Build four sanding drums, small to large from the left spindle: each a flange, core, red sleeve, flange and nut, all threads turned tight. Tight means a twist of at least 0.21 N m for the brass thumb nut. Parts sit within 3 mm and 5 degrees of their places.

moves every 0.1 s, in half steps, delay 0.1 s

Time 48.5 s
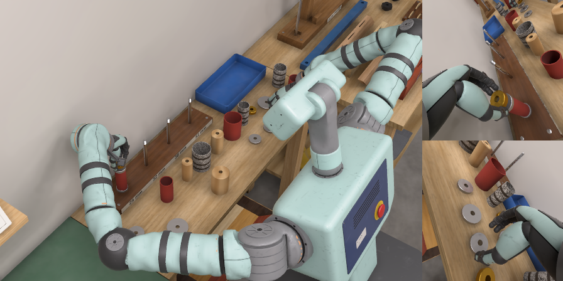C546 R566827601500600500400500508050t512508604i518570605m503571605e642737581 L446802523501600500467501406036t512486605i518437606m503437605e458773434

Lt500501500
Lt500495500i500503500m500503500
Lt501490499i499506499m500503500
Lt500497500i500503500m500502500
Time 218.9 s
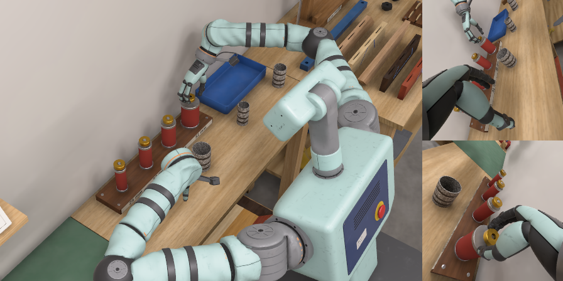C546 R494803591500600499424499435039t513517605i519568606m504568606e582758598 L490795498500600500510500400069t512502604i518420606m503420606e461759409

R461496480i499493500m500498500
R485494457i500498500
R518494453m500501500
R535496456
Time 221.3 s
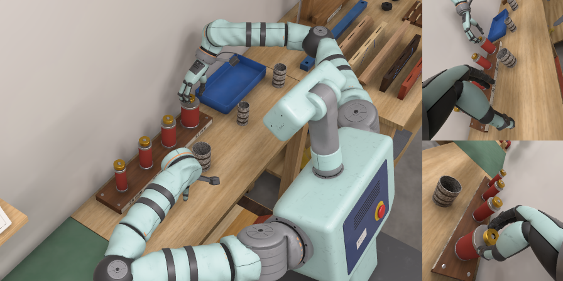C546 R493803593500600499424500435039t513517604i519570606m504566606e579757597 L490796498500600500510500400069t512502604i518420606m503420606e461759409

R461498480i499492499m500498499
R485494457i500497500
R519496456i500499500
R535496456i500501500
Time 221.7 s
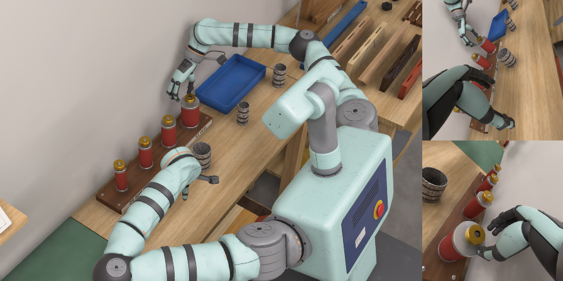C546 R488803590500600500424500435034t510515604i518562605m503562605e577757596 L490796499500600500509500400069t512502604i518420606m503420606e461758409

R534496453i500501500
R542496476t507508500e536490508
R553498508t504507500m500501501e546490508
R526498532t501502500
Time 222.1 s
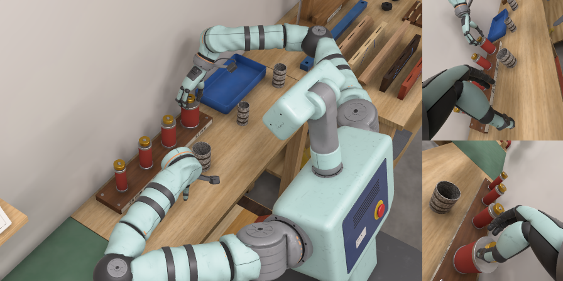C546 R495803584500600500424500435035t512515605i518562605m504562605e584755598 L491796499500600500509500400069t512502604i518420606m503420606e461759409

R483498543
R463498550t499499500
R460500557m499492498
R459500527i499494500m499492498
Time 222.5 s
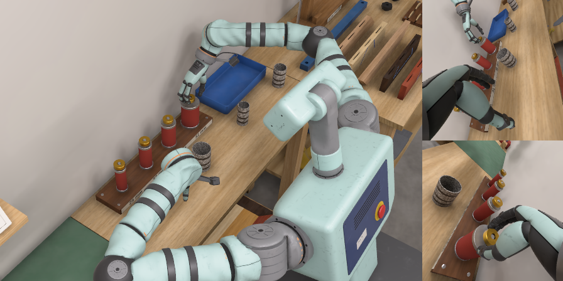C546 R494803591500600499424499435039t513517605i519568606m504569607e582757597 L490795498500600500510500400069t512502604i518420606m503420606e461759409

R459498479i499492499m500498499
R472494467i500498500
hold
hold
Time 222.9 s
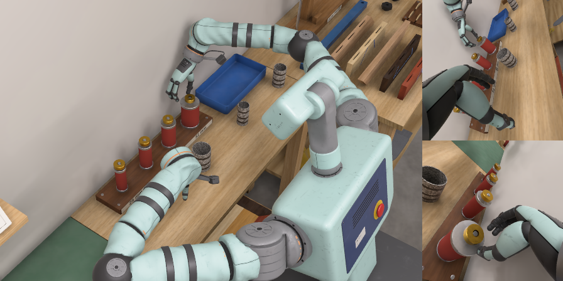C546 R486803592500600499424500435033t513516605i518562605m504562605e574758595 L490796499500600500509500400069t512502604i518420606m503420606e461758409

hold
hold
R501498498
hold
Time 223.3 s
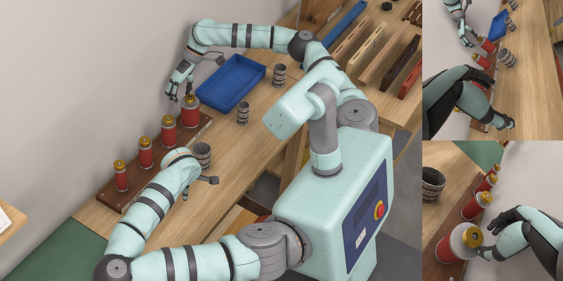C546 R486803592500600499424500435033t513516605i518562605m504562605e573758595 L490796499500600500510500400069t512502604i518420606m503420606e461759409

hold
R501498498
hold
hold
hold
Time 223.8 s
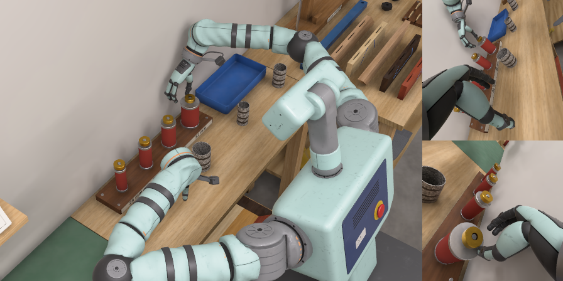C546 R485804591500600499424500435033t513516605i518562605m504562605e573758595 L490796499500600500510500400069t512502604i518420606m503420606e461758409

R519496484
R537496467
R538496457e535486510
R535496454t508503500
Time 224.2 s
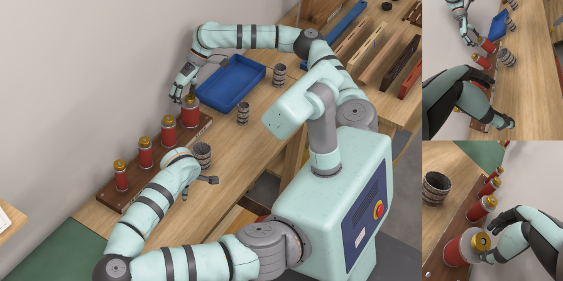C546 R490804588500600500424500435039t505511604i518562605m504562605e578757596 L490796499500600500509500400069t512502604i518420606m503420606e461758409

R546496477t510509500
R551496512
R518498535t501502500
R478500545t498500500
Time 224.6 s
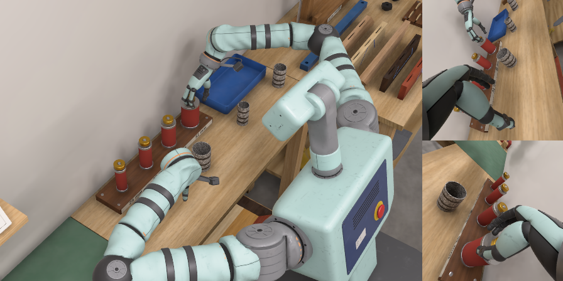C546 R499803586500600500424500435033t515517604i518562605m504562605e587755599 L490795499500600500510500400069t512502604i518420606m503420606e461759409

R460500553t498499500m499499500
R460500553m498492499
R461500517i498494499
R463498473i499495499m500499500
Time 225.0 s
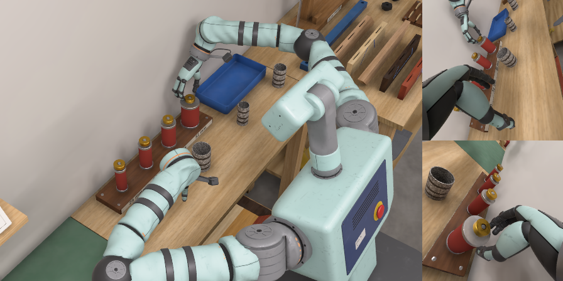C546 R490804596501600499424500435035t513516604i518564606m503563605e578758597 L490796499500600500510500400069t512502604i518420606m503420606e461759409

R492494456i500499500e491490496
R524494456
R535496456
R535496456t507504500
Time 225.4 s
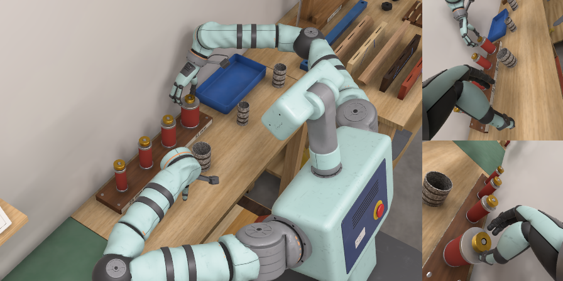C546 R490804588500600500424500435040t506510604i518562605m504562605e578756596 L490796499500600500509500400069t512502604i518420606m503420606e461758409

R545496479t508509500
R551496514
R518498535t500502500
R476498544t499500500
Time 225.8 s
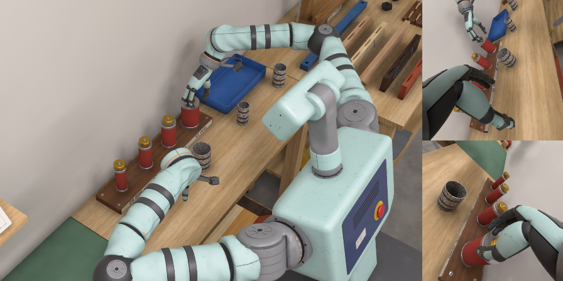C546 R498803587500600499424499435034t514517604i518562605m504564605e587756598 L491795499500600500510500400069t512502604i518420606m503420606e461759409

R460500553
R460500551m499492499
R461500517i498494499m499495499
R463498473i499495499m500499500e458496486
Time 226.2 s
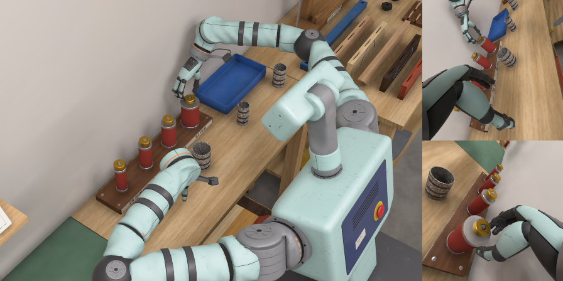C546 R490804595501600499424500435035t513516604i518565606m504563605e578758597 L490796499500600500510500400069t512502604i518420606m503420606e461759409

R492494456i500499500
R524494456
R535496456
R535496456t507504501
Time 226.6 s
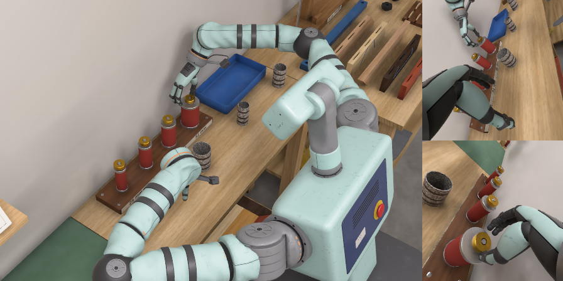C546 R490804588500600500424500435040t506510604i518563605m504562605e578756596 L490796499500600500509500400069t512502604i518420606m503420606e461758409

R545496479t508509500
R551496514t504506500
R518498535t501502500
R476500544t499500500
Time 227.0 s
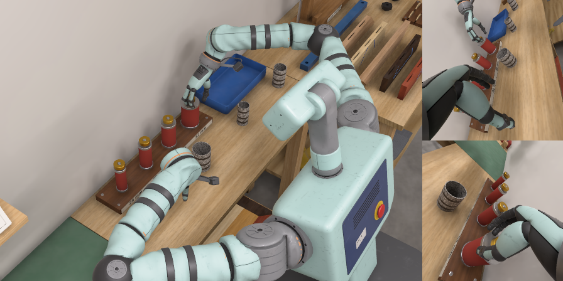C546 R499804587500600500424500435033t514517604i518563605m504562605e587755598 L490795499500600500510500400069t512502604i518420606m503420606e461758409

R460500553
R462500552t499499500m498492499
R461500517e448502486
R463498473i499494499m500499499
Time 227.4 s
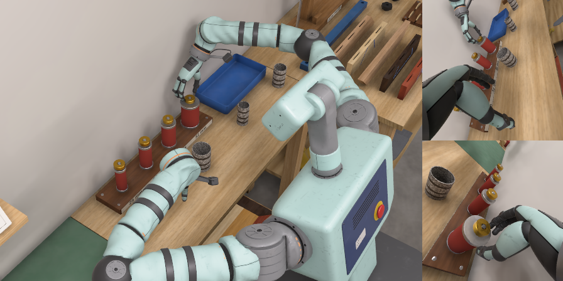C546 R490804596501600499424500435035t513516604i518565606m504563605e578758597 L490796499500600500510500400069t512502604i518420606m503420606e461759409

R492494456i499498500
R522494455m500501500
R535496456i500501500
R535496456
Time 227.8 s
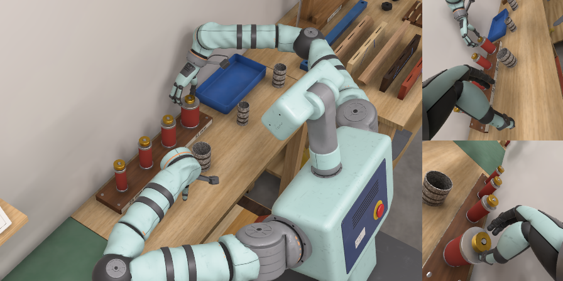C546 R490804588500600500424500435040t506510604i517562605m504562605e578757596 L490796499500600500509500400069t512502604i518420606m503420606e461758409

R545496479t508509500
R551496514
R518498535t501502500
R476498544t499500500
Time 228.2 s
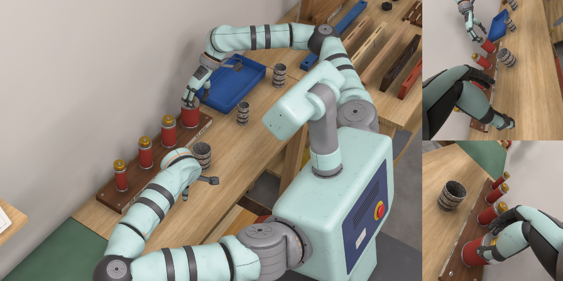C546 R499804586500600500424500435034t514517604i518563605m503563605e587755599 L490795499500600500510500400069t512502604i518420606m503420606e461759409

R460500553e444510489
R462500552m499492499
R461500517i498494500m499494499
R461498474i499494500m500499500
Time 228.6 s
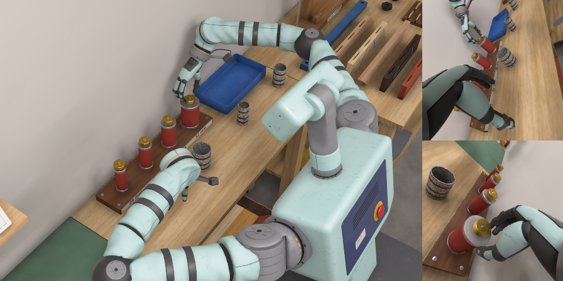C546 R490804596501600499424500435035t513516604i518565605m504563605e578757597 L490796499500600500510500400069t512502604i518420606m503420606e461759409

R492494456i500498500
R524492456
R535494456i500501500
R535496454t509502501
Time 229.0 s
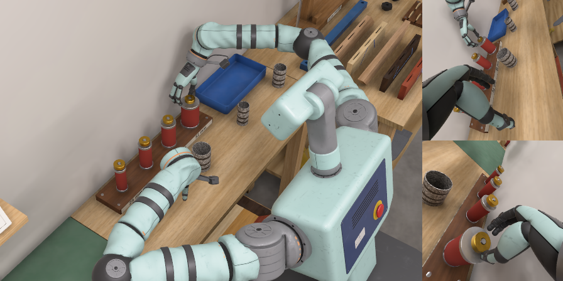C546 R490804588500600500424500435037t503512604i518562605m503562605e577757596 L490796499500600500509500400069t512502604i518420606m503420606e461758409

R548496476t513508501
R551496512t508508500e545492507
R518498535t501502500
R476498544
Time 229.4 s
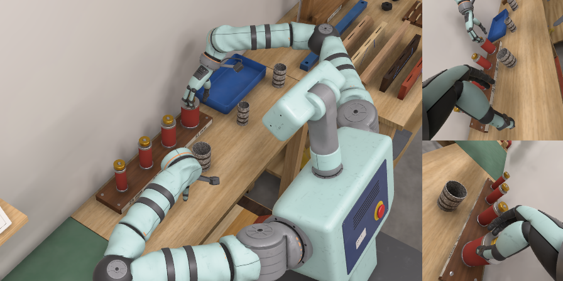C546 R498804587500600499424499435034t515517605i518563605m504564606e587755598 L491795499500600500510500400069t512502604i518420606m503420606e461759409

R460500553t497499500
R459502555m498493499
R458500518i499494500m499494499
R460496476i499494500m500498500
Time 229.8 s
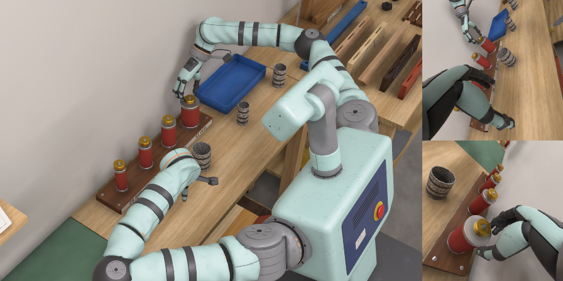C546 R490804596501600499424500435035t513516605i518565606m504563606e578757597 L490796499500600500510500400069t512502604i518420606m503420606e461759409

R475494471i500498500
R491494484m500501500
hold
Ri500501500
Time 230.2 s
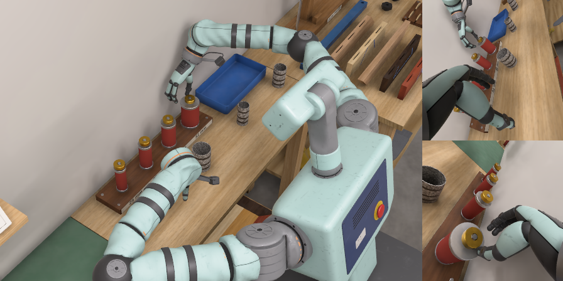C546 R485804591500600499424500435033t513516605i518562606m504562606e573758595 L490795499500600500509500400069t512502604i518420606m503420606e461758409

hold
hold
R503496499
R504496500
hold
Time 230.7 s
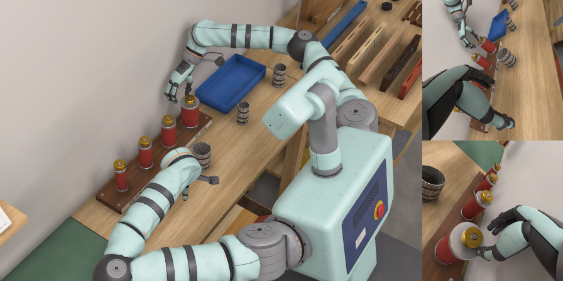C546 R485804591500600499424500435034t512516605i518563606m504563605e573758595 L490796499500600500509500400069t512502604i518420606m503420606e461759409

R503496499
hold
hold
R528498489
R550500483t500503500i500496500m500497500e546490514
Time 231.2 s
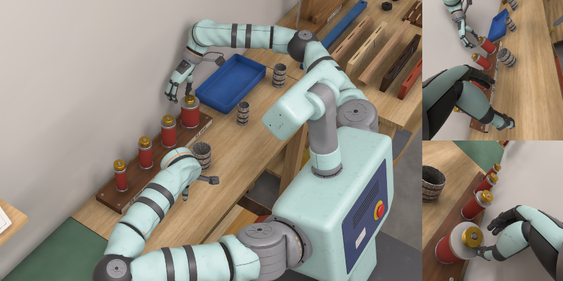C546 R486804591500600499424500435034t512516605i518563606m504563605e573758595 L490796499500600500510500400069t512502604i518420606m503420606e461759409

R539500488500502500500t501501500i500494500m500495500
R515496495500506500500i500494500m500495500
Ri500498500m500495500
Rt500505499i500496499m500499499
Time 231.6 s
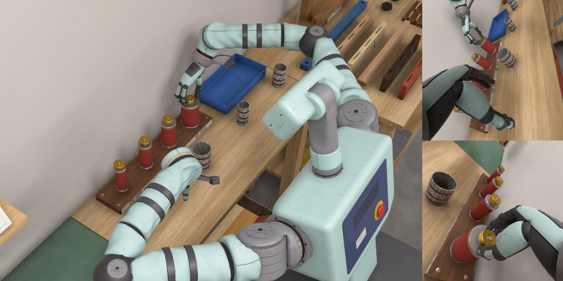C546 R492804590500600500422500437029t513517605i518559606m504559606e581756597 L490795499500600500510500400069t512502604i518420606m503420606e461759409

R503498499t501515497i499489497m500496498
Rt502526492i499482494m500493497
Rt503531488i499478492m500490496
Rt502523492i499483494m500492497
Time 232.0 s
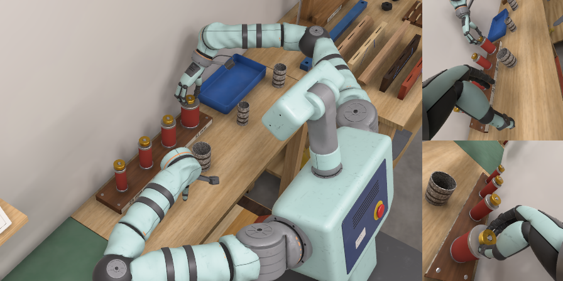C546 R492805590500600500422500437024t513521604i518558605m503557605e581756597 L490796499500600500509500400069t512502604i518420606m503420606e461759409

Rt502520494i499484495m501493498
R503496499500502500500
R503496499500516500500i500484495
R503496499500532500500
R503496499500538500500t503522493i499483495
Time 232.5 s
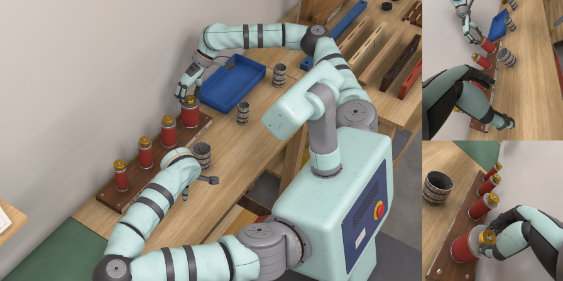C546 R492805589500600500417500444025t512520604i518558605m504558605e582755597 L490796499500600500509500400069t512502604i518420606m503420606e461759409

R502496501500538500500t504525491i498482494m500491497
R502496501500538500500t507528489i498480492m500490496
R502496501500540500500t508529489i499479492m500489496
R501496503500540500500
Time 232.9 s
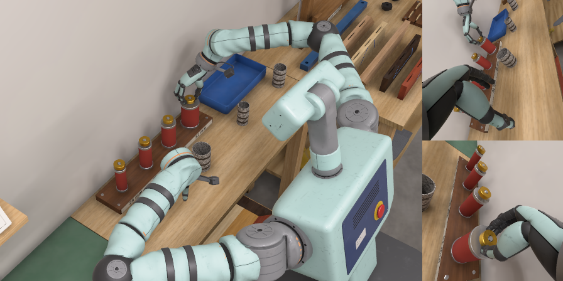C546 R492805589500600499404500473024t508521604i519557605m504558605e587750598 L490796499500600500510500400069t512502604i518420606m503420606e461759409

R501496503502540501500t510529489e500470494
R502496501502540501500
R502496501500540500500t512529488
R502496501500540500500
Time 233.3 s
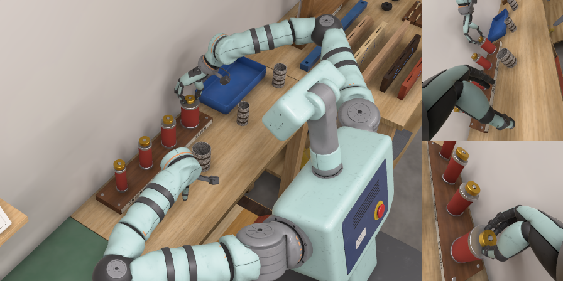C546 R492805589500600500400500499022t506522604i522556605m504558605e587746597 L490796499500600500509500400069t512502604i518420606m503420606e461758409

R502496501500540500500t514529488
R502496501500540500500
R502496501500540500500t516529488i495480492
R502496501500542500500
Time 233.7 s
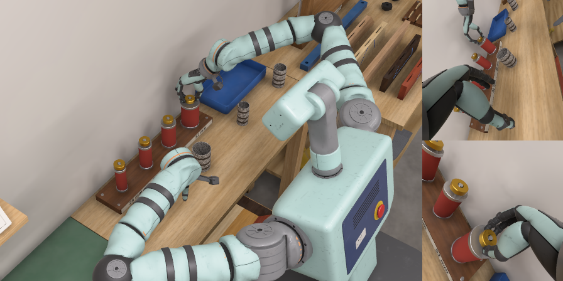C546 R492805589500600499404500527022t506522603i522555605m504558605e586742596 L490796499500600500509500400069t512502604i518420606m503420606e461759409

R502496501500538500500t518529488
R504496501502524501500
Rt519530487i495479491
R503496499500504500500
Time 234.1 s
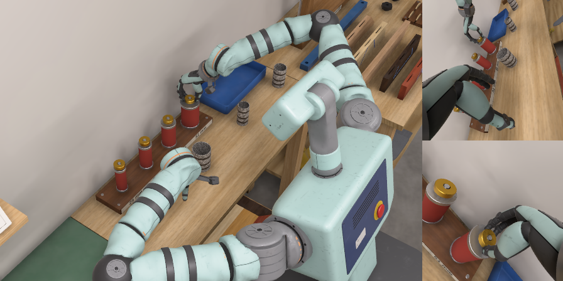C546 R492805590499600500411499546022t506522603i522556605m504557605e584740595 L490796499500600500509500400069t512502604i518420606m503420606e461759409

Rt520530487
Rt512523492i494482493m499492497
Rt505508498i497494498m500498499
R501494496t499499500i500499500m501501500
Rt500499500i502501500m501502500
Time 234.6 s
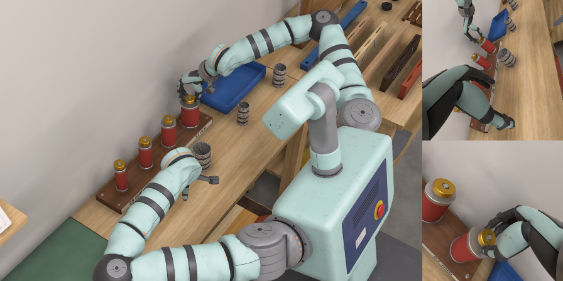C546 R492805590499600500412499547022t506522603i521557605m503557605e584740595 L490796499500600500509500400069t512502604i518420606m503420606e461759409

R501492496t501498500i501501500m501502500
R501478496t501498500i500502500m500503500
R504462495t501497500i500503500m500503500
R510456485501494498500t503492500i498507500m500508500
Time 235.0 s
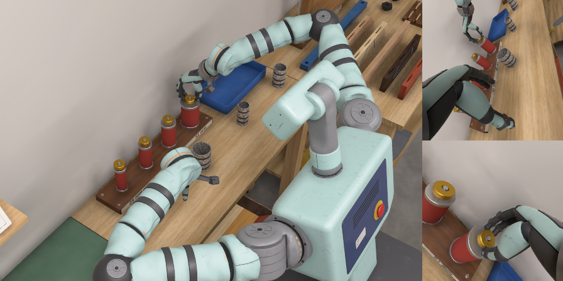C546 R492803589499600500412499547028t506519603i523559605m504560605e584739594 L490796499500600500509500400069t512502604i518420606m503420606e461759409

R518458466501486498500t505497501i497503500m499503500
R530468445500476500500t505493501i497507500m499507500
R539478427500468500500t504490501i497510500m499510500
R542486420500464500500t502485500i498515500m500515500e526492500
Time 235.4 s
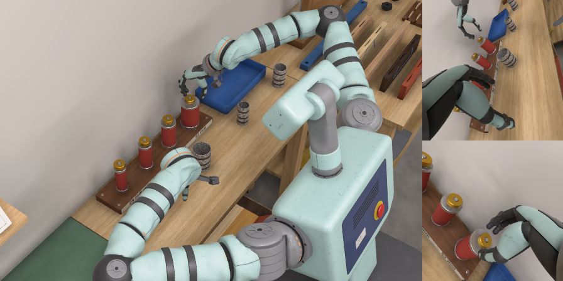C546 R496795582500600500407500538039t510514604i521564606m504566605e589736594 L490796499500600500509500400069t512502604i518420606m503420606e461759409

R544488416498464499500t501487500i498513500e524492499
R544490416498464499500e520496499
R544492416498464499500e513498499
R544490416498462499500e512494498
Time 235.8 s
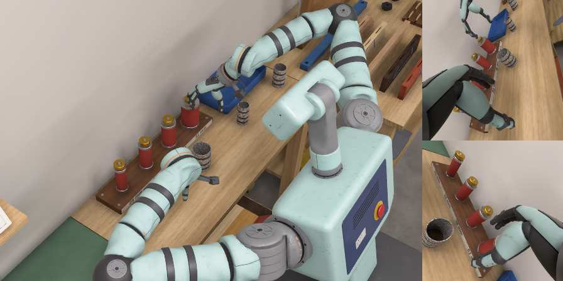C546 R505792565499600500401499512068t512499605i518580606m503580605e595734594 L490796499500600500509500400069t512502604i518420606m503420606e461759409

R544492416498462499500
R542498420498466499500
R537506429501470498500
R527516448499478497500
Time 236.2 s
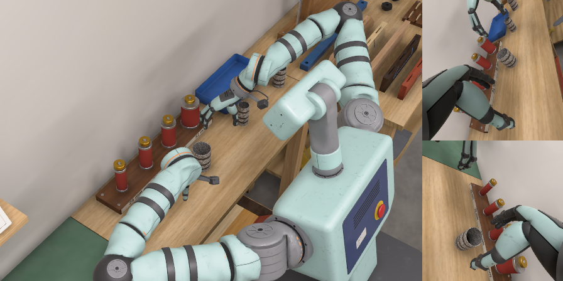C546 R515791548499600500401499485070t512498605i518580606m504580605e598733594 L490796499500600500509500400069t512502604i518420606m503420606e461759409

R517520468498486499500
R508514486
hold
R503498499
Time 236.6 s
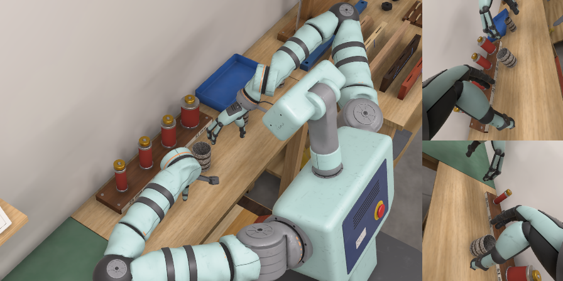C546 R519795540500600500404500474070t512498605i518580606m504580605e596734594 L490796499500600500509500400069t512502604i518420606m503420606e461759409

hold
hold
hold
hold
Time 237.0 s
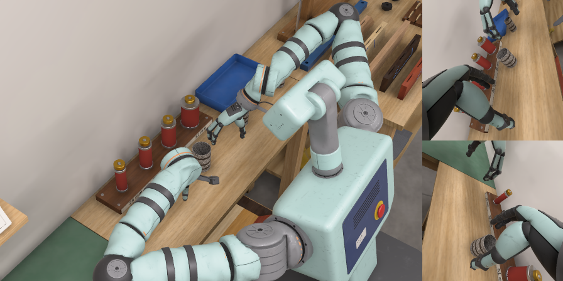C546 R519795540500600500404500474070t512498605i518580606m504580605e596734594 L490796499500600500509500400069t512502604i518420606m503420606e461759409

hold
hold
hold
hold
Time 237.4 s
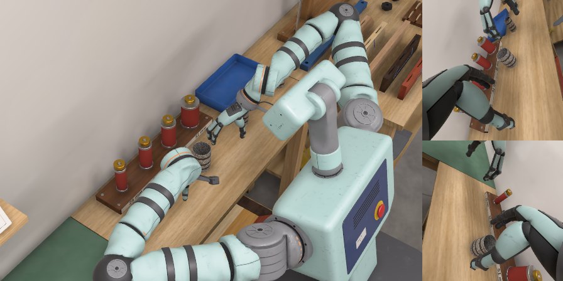C546 R519795540500600500403500474070t512498605i518580606m504580605e596734594 L490796499500600500510500400069t512502604i518420606m503420606e461759409

done
